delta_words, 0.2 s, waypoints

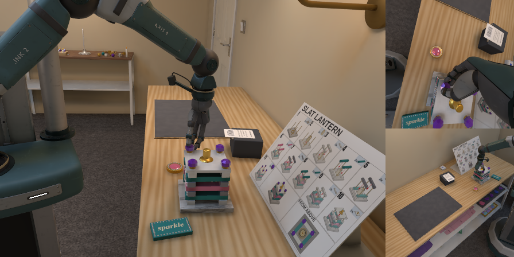R 12 388 805, -25 80 -55, 33 61 73, 16, tips 15 32 124, 21 63 125, 4 64 125. Base. Camera 545, 2 39 92, 100 -5 0

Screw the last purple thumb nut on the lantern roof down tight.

R right 2 down 1 near 2 cw 17 close 15t501505499i499497500m500498500 B500500500
